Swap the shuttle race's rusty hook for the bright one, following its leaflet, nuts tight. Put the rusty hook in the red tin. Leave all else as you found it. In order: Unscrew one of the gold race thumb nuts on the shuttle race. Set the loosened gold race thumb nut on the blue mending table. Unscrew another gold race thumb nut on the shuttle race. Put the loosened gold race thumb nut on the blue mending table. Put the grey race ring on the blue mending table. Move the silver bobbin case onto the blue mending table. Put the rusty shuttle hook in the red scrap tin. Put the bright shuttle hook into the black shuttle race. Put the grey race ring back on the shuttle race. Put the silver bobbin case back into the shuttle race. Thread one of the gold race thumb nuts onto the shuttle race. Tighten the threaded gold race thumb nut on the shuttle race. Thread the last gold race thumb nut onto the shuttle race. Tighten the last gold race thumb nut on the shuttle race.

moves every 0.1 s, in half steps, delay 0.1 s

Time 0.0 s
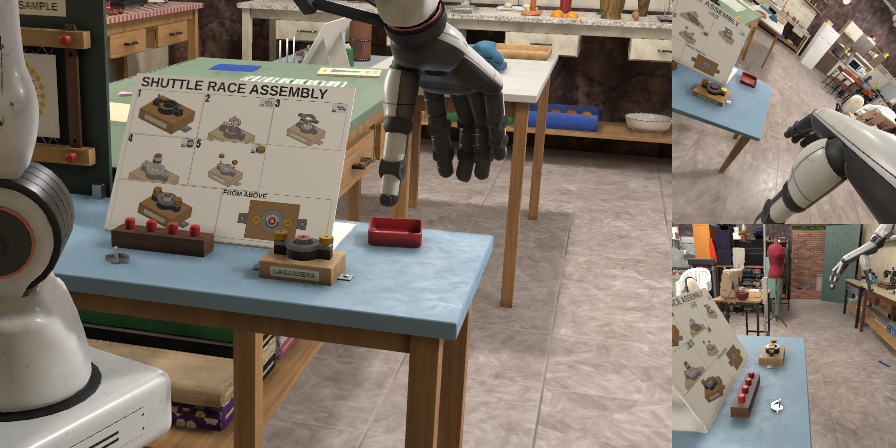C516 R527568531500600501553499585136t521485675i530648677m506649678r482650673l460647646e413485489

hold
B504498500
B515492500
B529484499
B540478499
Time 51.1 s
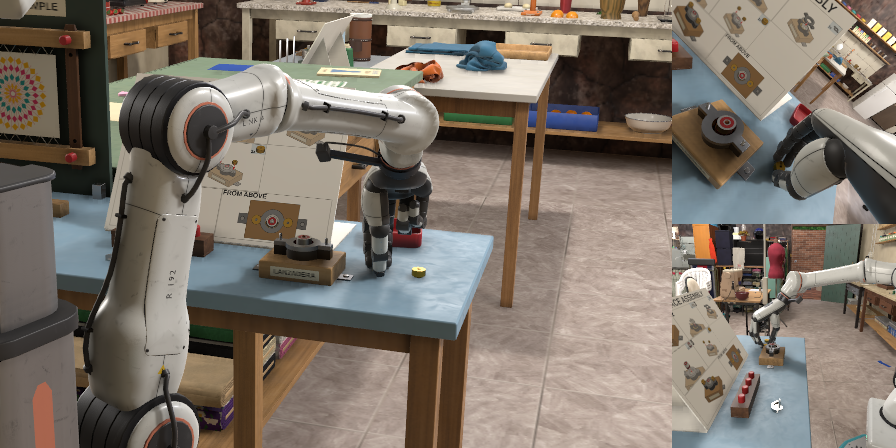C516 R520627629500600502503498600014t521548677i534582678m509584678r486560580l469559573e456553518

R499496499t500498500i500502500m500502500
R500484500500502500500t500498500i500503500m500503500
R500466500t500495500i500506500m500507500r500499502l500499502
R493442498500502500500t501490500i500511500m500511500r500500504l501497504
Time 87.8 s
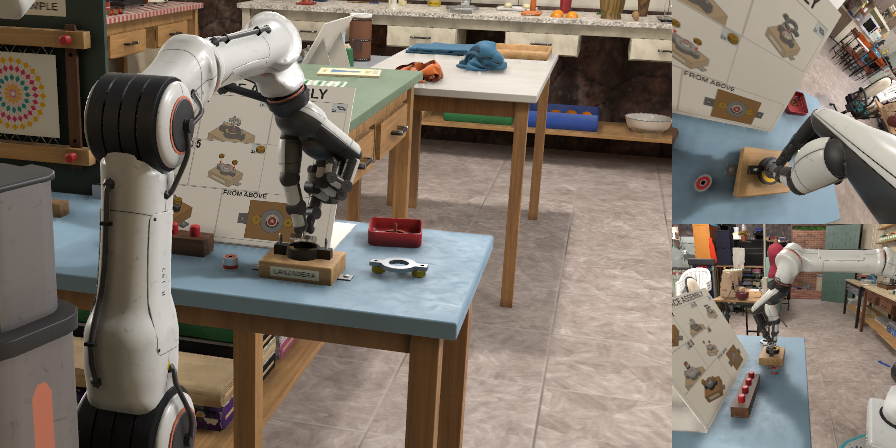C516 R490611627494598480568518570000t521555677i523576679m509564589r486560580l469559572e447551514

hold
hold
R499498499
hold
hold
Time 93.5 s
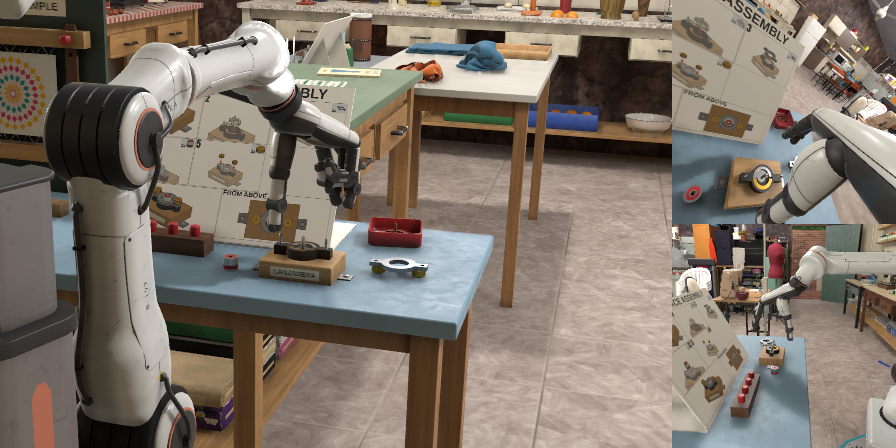C516 R493604625503600505565494576127t522493677i534641679m508641678r486557594l470555584e442551495

R589494503497470503500t499512500i500491499m500487500
R593506501499468501500t499513500i500488500m500488500
R593520501499468501500t500514500i500487500m500488500
R588534501497470500500t500512500i500487500m500488500
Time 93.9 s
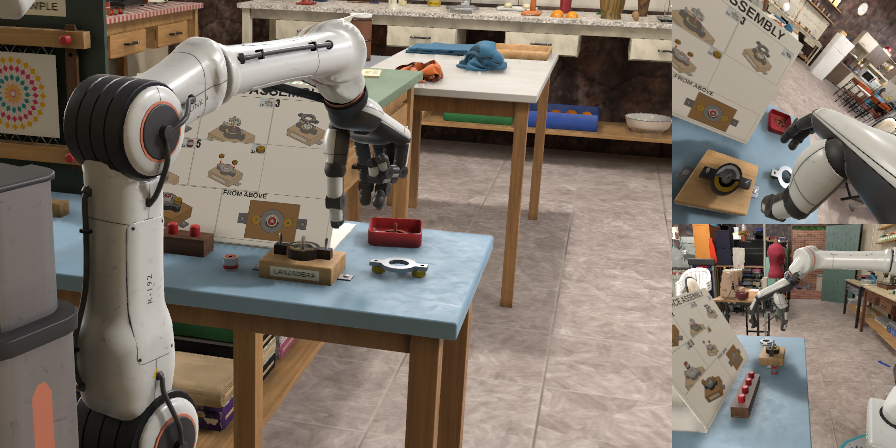C516 R512604626500600503544497590096t521509677i534627678m508625678r486557594l470555584e445551505

R574550500497474500500t500510500i500488500m500488500
R558560501499478499500t500501500i500498500m500499500
R534556499500484500500t501506500i500497500m500498500r500501498l500501498
R517546498500490500500t500501500i500496500m501498500r500501500l500500501
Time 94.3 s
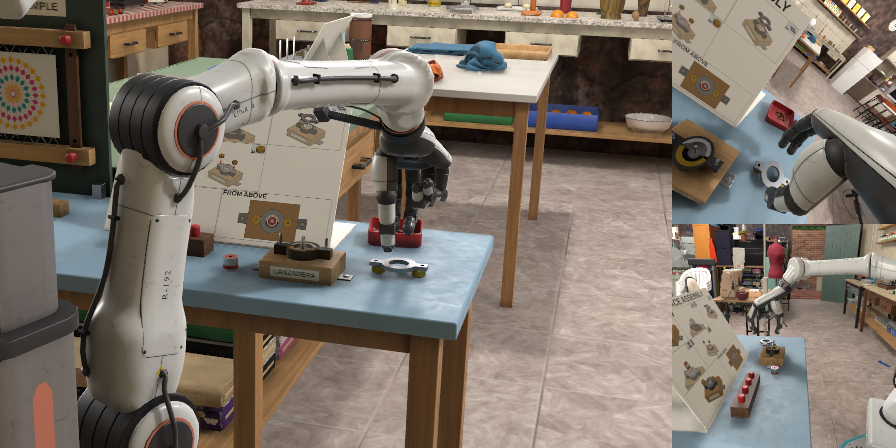C516 R527615627500600500526500597076t521519677i534616678m508615678r486557594l470555584e454552515

R504526499t500502500i500497500m500497500l501500500
Rt500507499i500494500m500494499r500500497l501500498
Rt500501500i500499500m500499500r500499500l501500500
Rt500506500i500496500m500497500r500500499l500500499
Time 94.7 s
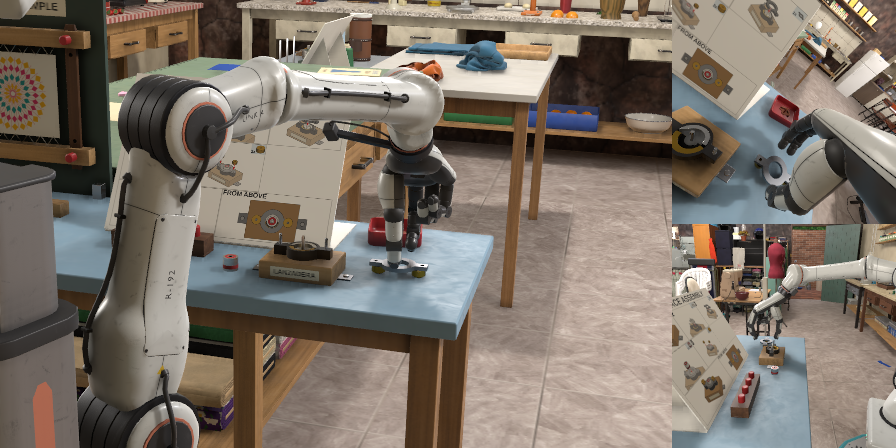C516 R528620627499600500523500597065t521524676i534611678m509611677r486557592l470556583e456552517

R500500497t500496500i500501500m500502501r500500502l500500502
R499510496t500497500
R499518496499502499500
R500522497r500500501
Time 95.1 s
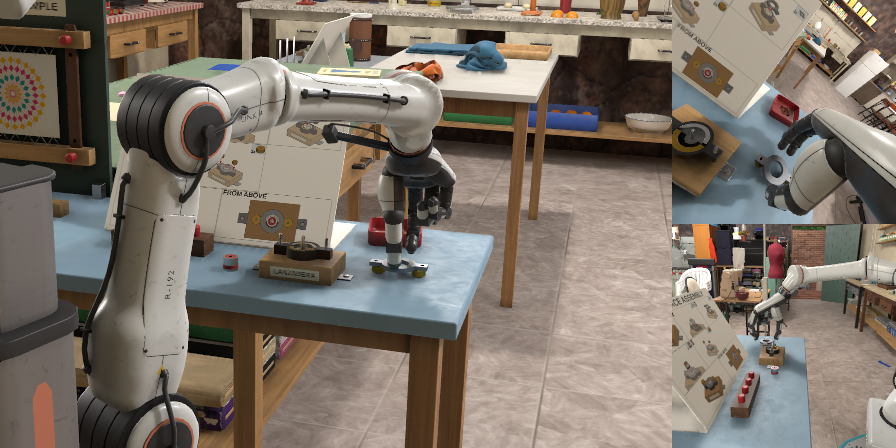C516 R528622626500600500524500597068t521522676i534611678m509612678r486557593l470556584e456552517

R500518497
R500512497
R499506499
hold
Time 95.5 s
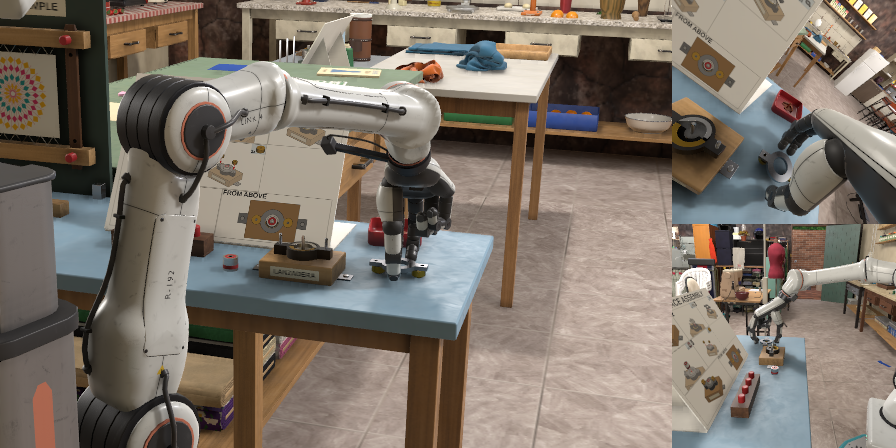C516 R528626626500600500524500597069t521522676i534611678m509612678r486557594l470556585e456552517

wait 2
Rt500505500i500495500m500495500
R500500497
Rt500505500i500495500m500495500
Rt500504500i500495500m500495500
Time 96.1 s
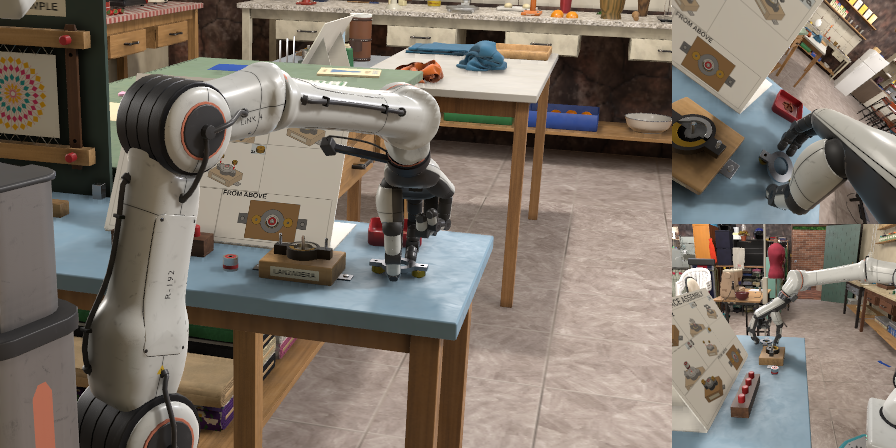C516 R528626626500600500524500597062t521525676i534608678m509608678r486557594l470556585e456552517

R500498500t500504500i500495500m500495500
Ri500495500m500495500
Rt500504500i500495500m500495500
Rt500504500i500495500m500495500
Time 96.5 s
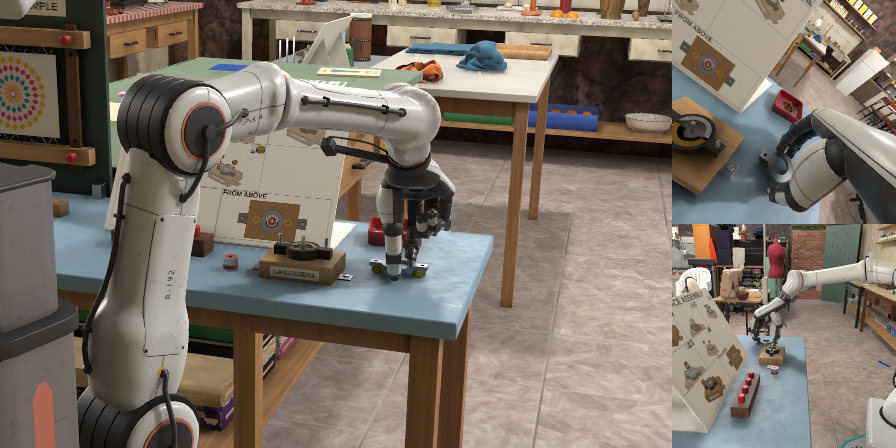C516 R528626626500600500524500597052t522529677i534602678m509602678r486557594l470556585e456552517

Rt500499500i500501500m500495500
Rt500505499i500498499m500498499r500500499l500500499
Rt501511498i499496499m500496498r500500496l500500496
Rt501517497i499493499m500495498l501501496
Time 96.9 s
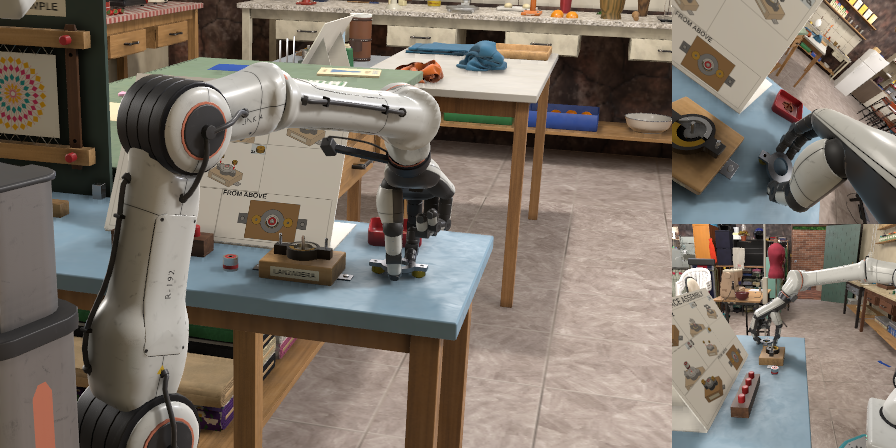C516 R528626626500600500524500597049t521530677i534600678m509599678r486557593l470556584e456552517

R499488499t501515497m500494498r500500496l501501496
R499472499t501515498i499492499m500493498r500500496l501501496
R489452497m500492498r500500496
R470436497r500501496l501501497
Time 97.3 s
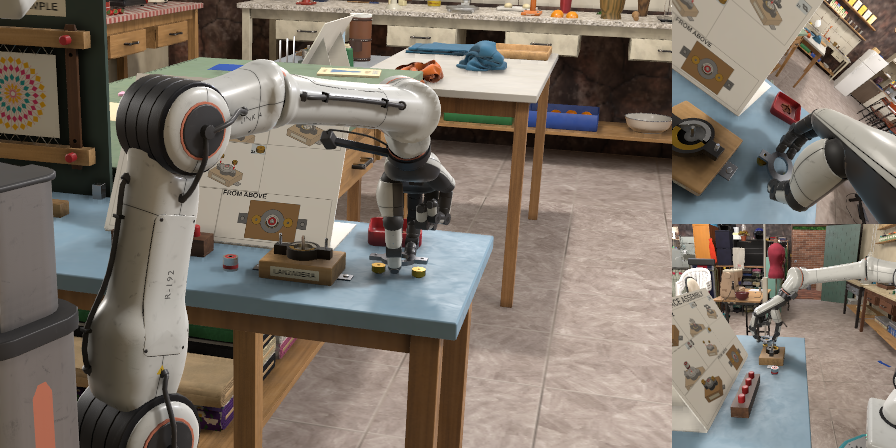C516 R528622626500600500524500597047t522532676i534600678m509599678r486557588l470557579e456552517

R449430498501502499500r500501496l500501497
R428442498500502500500
R414460498r500501496l500501497
R407474496
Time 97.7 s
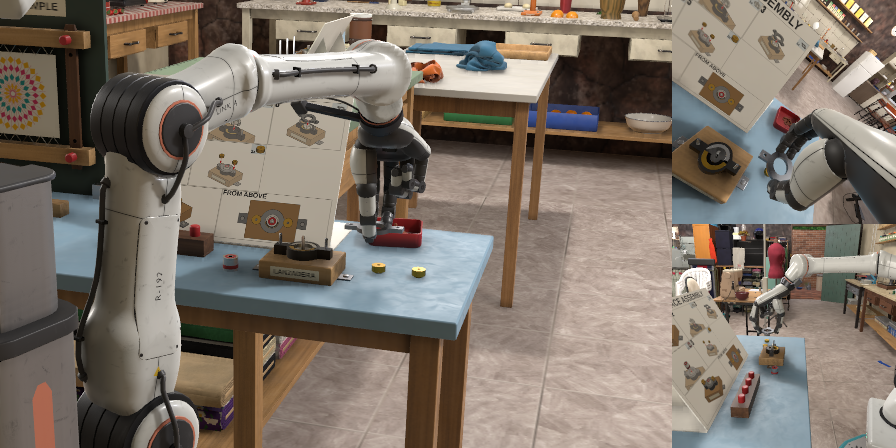C516 R515609626501600500526500597047t522531677i533599678m509599678r486558583l470558575e450551512

R405488494
R410502496501502501500t500515497m500493498r499502498l500501498
R422514498
R446524498
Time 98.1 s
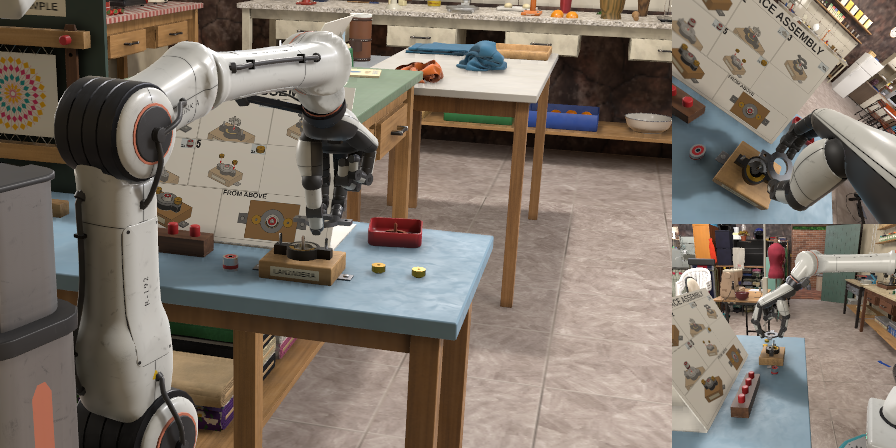C516 R495608626501600501527499596047t521531677i533599678m509599678r486559580l469559573e443551502

R472522499
R490510498
hold
hold
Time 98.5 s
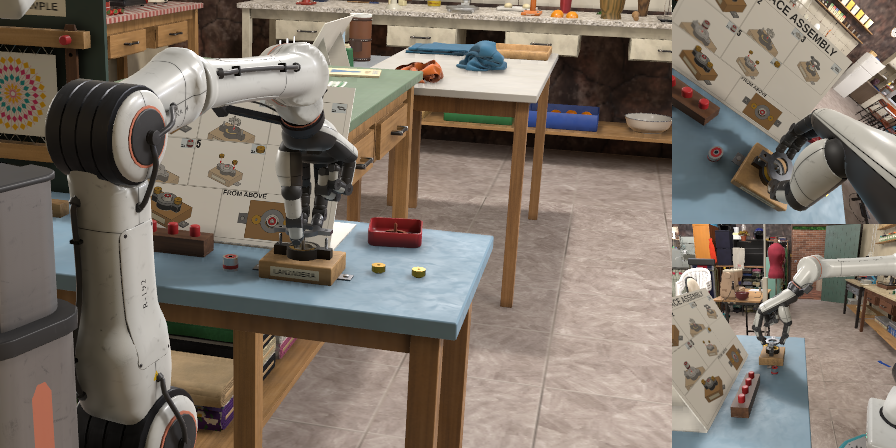C516 R489612625500600501527499596047t521531677i533599678m509599678r486560580l469560572e442551498

hold
R501500499
R503500497
R502502496
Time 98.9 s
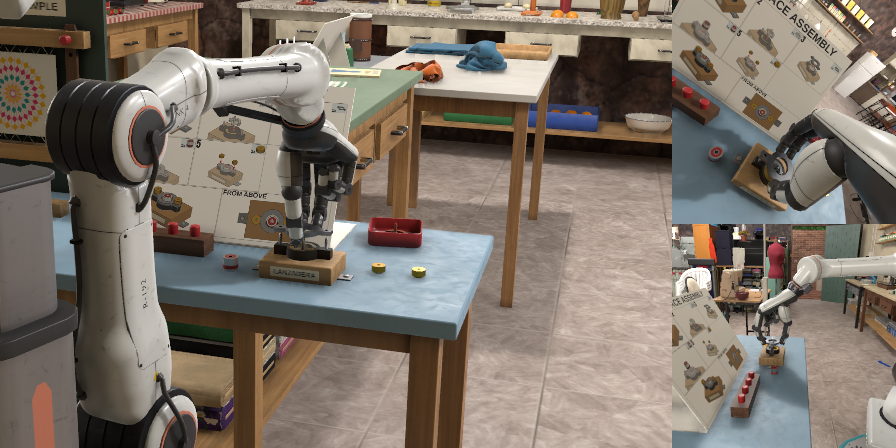C516 R490612625500600501526499596047t521531677i533599678m509599678r486560580l469560572e442551498

R500504497
R501506499
R501508499
R500510500
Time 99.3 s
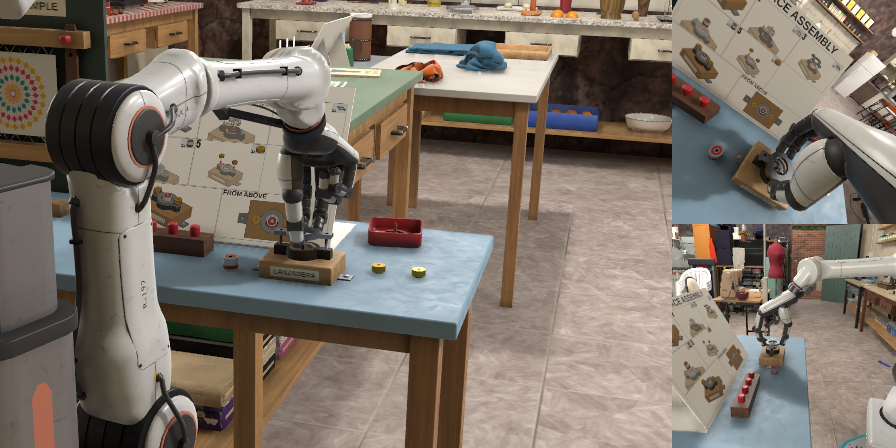C516 R490614625500600501526500596047t521531677i533599678m509599678r486560580l469560572e442551498

R499510499
R500512497
R500512497
R501508499
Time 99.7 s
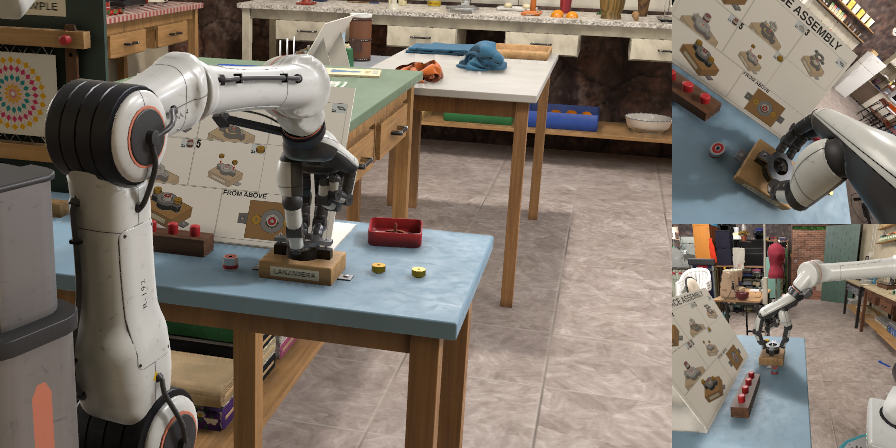C516 R490617625500600500526500596047t521531677i533599678m509599678r486560580l469560572e442551498

R500504500
hold
hold
R500500497
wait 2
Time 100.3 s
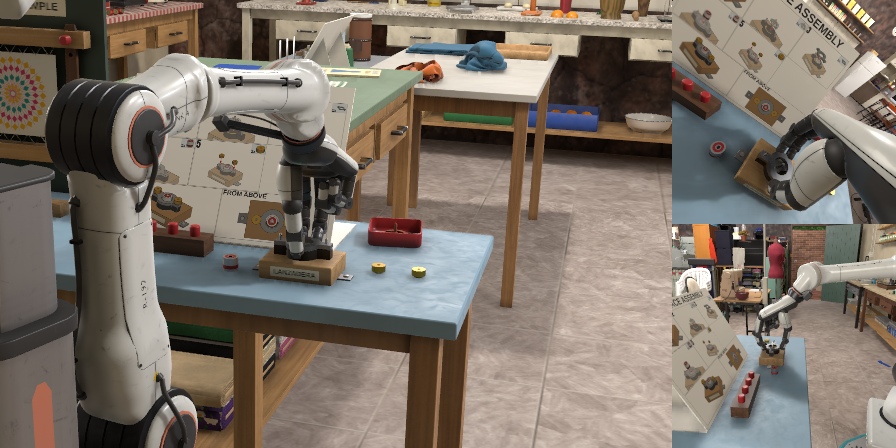C516 R490618625500600501526499596047t521532677i533599678m509599678r486560580l469560572e442551498

hold
Rt501507499i500496499m500496499
R501500499500498500500t500499500i500499500m500499500
Ri500501500m500501500
R500496497499498501500t500499500i500502500m500502500
R499490499t500499500i500503500m500503500
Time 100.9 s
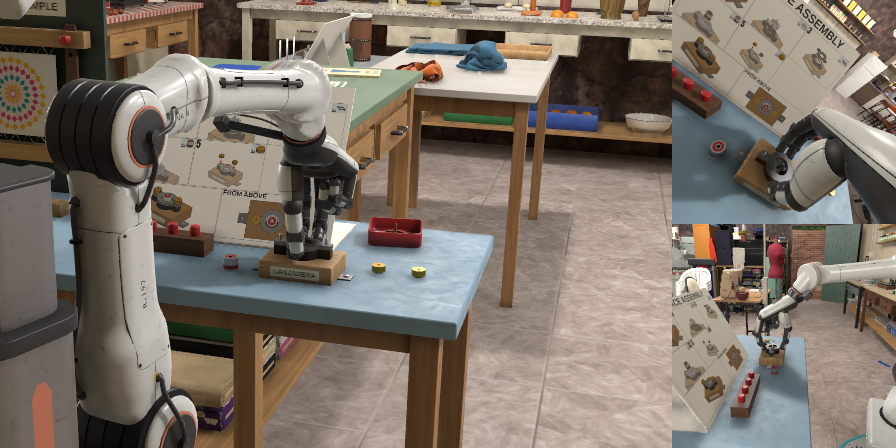C516 R490618625500600501525499597050t521530677i534601678m509600678r486560580l469560572e442551498

R500484500t500497500i500503500m500503500
R501474499t500495500i500505500m500505500r500500504l501498504
R496466498t500498500i500503500r500498505l500498504
R470454500r500496506l501497508
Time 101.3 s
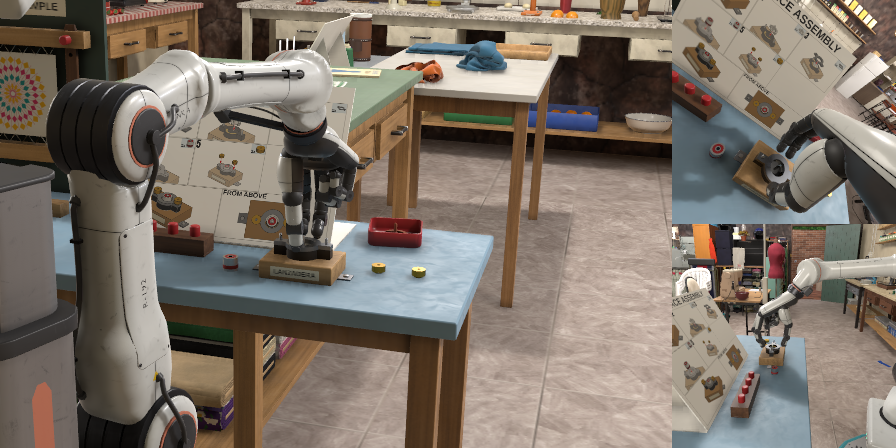C516 R490614625500600500525500597058t521526677i534605678m509605678r486560582l469558574e442551499

R440448503r500498508l500499505
R416466506501502499500l500500505
R403498507m500499500r500501505l500500502
R408530506r500500503l501500502
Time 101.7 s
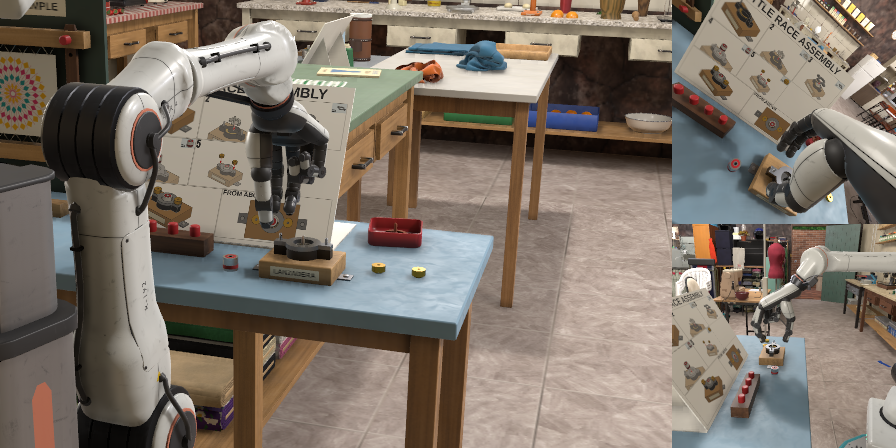C516 R475606626500600501526499597059t521527677i534606678m509607678r486557590l469557581e441551495

R423550505499500501500r500500503l501500502
R452558504l501500502
R476554500l500499502
R493530498
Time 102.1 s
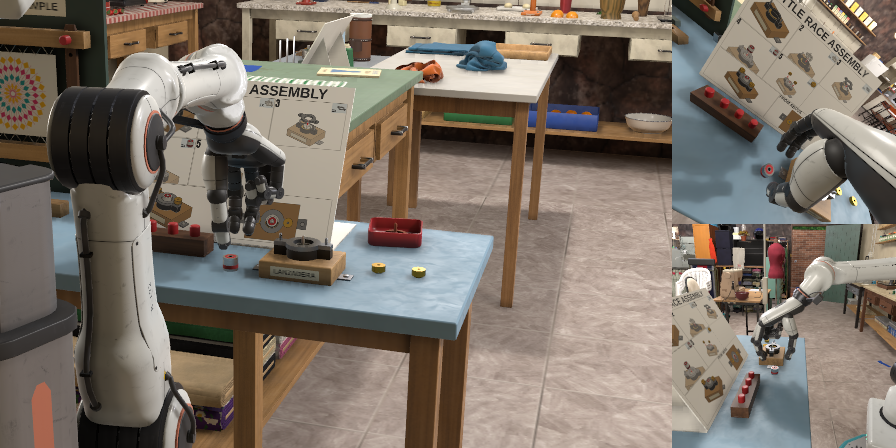C516 R461617627501600500526500596058t521527677i534606678m509606678r486557594l470557583e443552492

R499510499
Rl501500501
hold
hold
